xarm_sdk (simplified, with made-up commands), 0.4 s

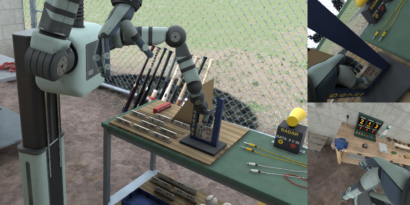R 398 -425 601, 48 -6 -88, -70 -63 -33, 81, tips 13 -10 103, 18 89 104, 3 90 105, -11 90 102. L 534 386 108, 1 0 -100, -44 -90 0, 26, tips 13 -19 105, 18 -59 105, 3 -57 105, -11 -58 102. Base. Camera 599 -1021 766, -22 90 -37, 96 26 7
right.set_servo_cartesian([398.1, -425.5, 600.6, -159.1, -20.1, -55.2])
right.set_gripper_position(850)
right.move_thumb(12.5, -10.3, 103.3)
right.move_index(17.8, 89.0, 104.3)
right.move_middle(3.3, 89.6, 105.3)
right.move_ring(-10.6, 89.9, 102.2)
left.set_servo_cartesian([533.6, 386.0, 108.1, -179.9, -0.6, -26.1])
left.set_gripper_position(277)
left.move_thumb(12.7, -19.1, 104.5)
left.move_index(17.8, -58.8, 105.3)
left.move_middle(3.3, -57.2, 105.1)
left.move_ring(-11.1, -57.8, 102.3)
base.move(0.0, 0.0, 0.0)

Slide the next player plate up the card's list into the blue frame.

right.set_servo_cartesian([398.1, -425.3, 600.5, -159.1, -20.1, -55.3])
left.set_servo_cartesian([533.4, 385.5, 112.0, -179.9, -0.6, -26.1])
left.set_gripper_position(267)
left.move_thumb(12.5, -20.0, 104.8)
left.move_index(17.6, -59.0, 105.6)
left.move_middle(3.3, -57.1, 105.1)
left.move_ring(-10.1, -58.2, 102.3)
base.move(-0.1, 0.0, 0.0)
